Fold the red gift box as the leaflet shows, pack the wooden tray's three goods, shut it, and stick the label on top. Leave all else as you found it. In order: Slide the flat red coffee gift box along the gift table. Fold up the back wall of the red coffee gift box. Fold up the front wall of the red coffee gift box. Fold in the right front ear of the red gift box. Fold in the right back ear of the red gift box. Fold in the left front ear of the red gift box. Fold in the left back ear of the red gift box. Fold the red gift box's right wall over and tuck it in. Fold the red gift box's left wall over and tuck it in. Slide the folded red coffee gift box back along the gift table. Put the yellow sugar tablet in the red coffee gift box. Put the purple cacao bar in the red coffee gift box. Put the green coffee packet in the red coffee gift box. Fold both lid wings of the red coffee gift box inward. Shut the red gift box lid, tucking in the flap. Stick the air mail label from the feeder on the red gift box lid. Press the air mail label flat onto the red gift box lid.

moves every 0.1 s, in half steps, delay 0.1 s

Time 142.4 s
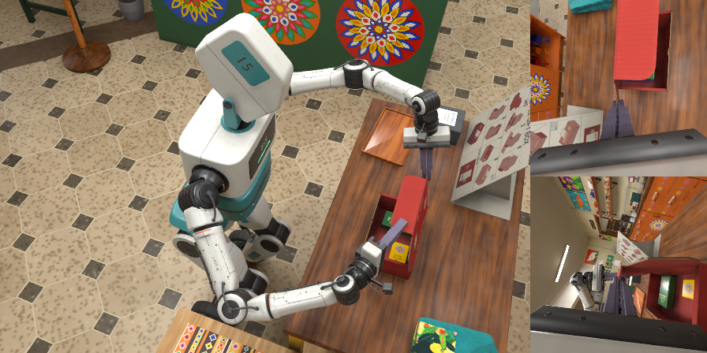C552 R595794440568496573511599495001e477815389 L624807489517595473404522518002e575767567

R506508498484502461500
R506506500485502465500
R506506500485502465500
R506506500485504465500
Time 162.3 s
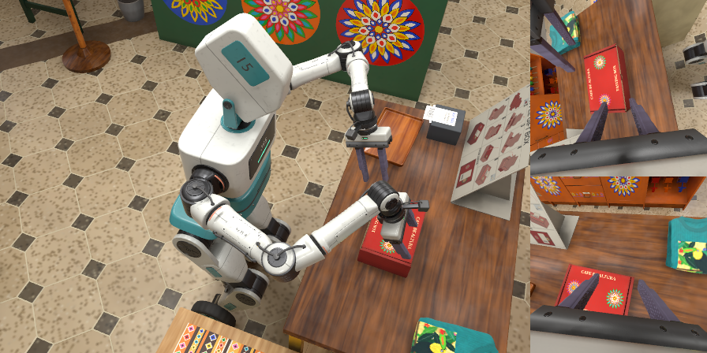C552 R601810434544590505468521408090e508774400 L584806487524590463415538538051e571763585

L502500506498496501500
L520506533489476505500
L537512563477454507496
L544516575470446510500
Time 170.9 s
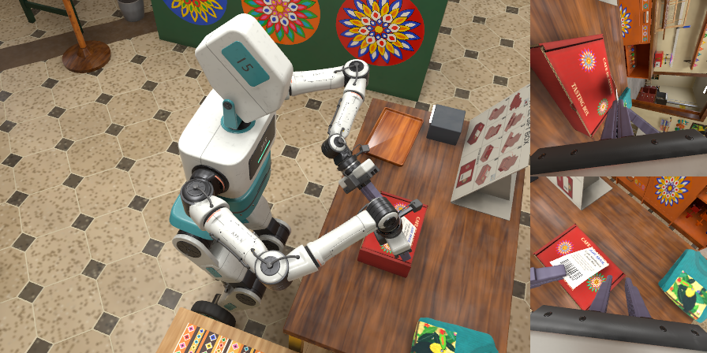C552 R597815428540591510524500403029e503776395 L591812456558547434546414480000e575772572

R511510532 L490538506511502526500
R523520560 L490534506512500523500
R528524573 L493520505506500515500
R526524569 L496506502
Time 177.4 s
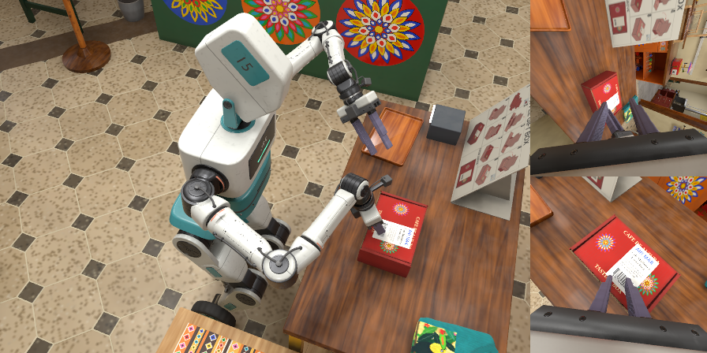C552 R586828458540591509524499403029e507783399 L588788502548562438561425473050e554765617

R496464500501500502504
R482446488
R462446477500500500510
R448446468
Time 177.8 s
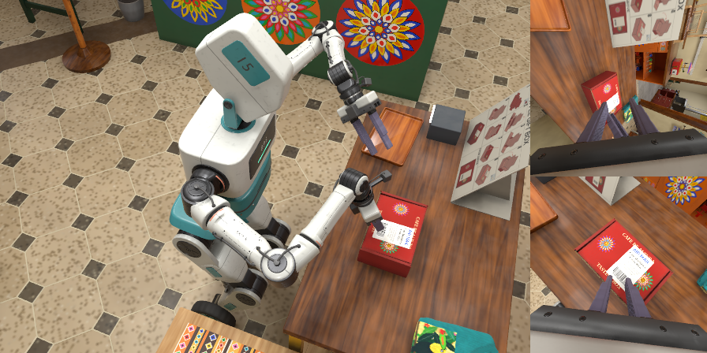C552 R583820457540591510524500403029e507779398 L589788502548562438561425473050e553765617

R440446464501500502509
R437446463
R437446463500500500505
R436446461
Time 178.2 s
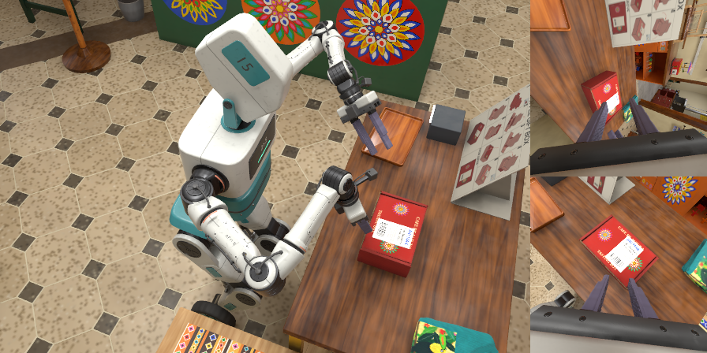C552 R569808449540591510524500403049e498775391 L589788502548562438561425473050e553765617

R442450464499500503500
R465470478
R489492494
hold
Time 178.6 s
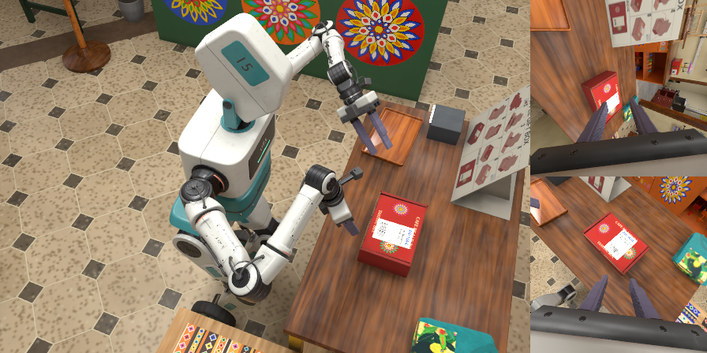C552 R559800443540591510524500403049e489771385 L588788502548562438561425473050e553765617

hold
hold
hold
hold
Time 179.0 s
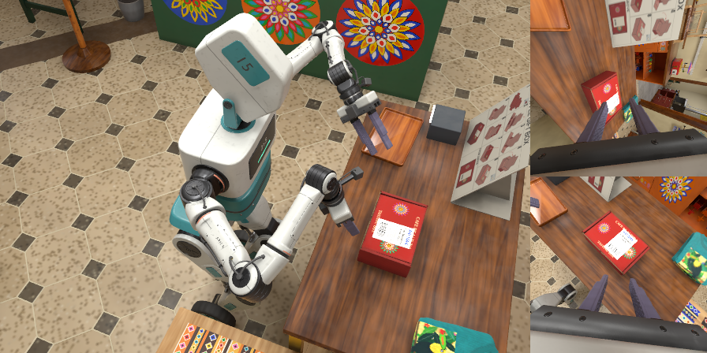C552 R559800443539591509524500403049e489771385 L589788502548562438561425473050e553765617

hold
hold
hold
hold
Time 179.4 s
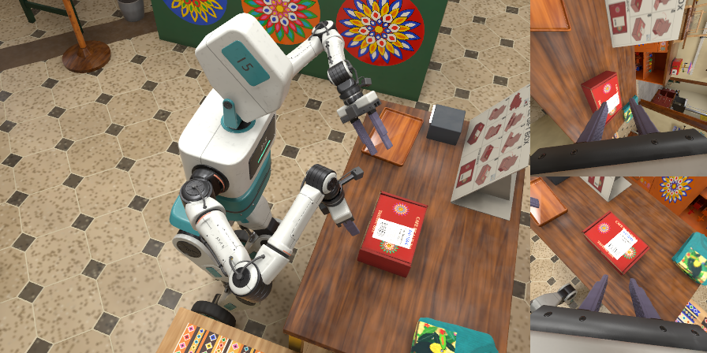C552 R559800443539591509524500403049e489771385 L589788502548562438561425473050e553765617

done
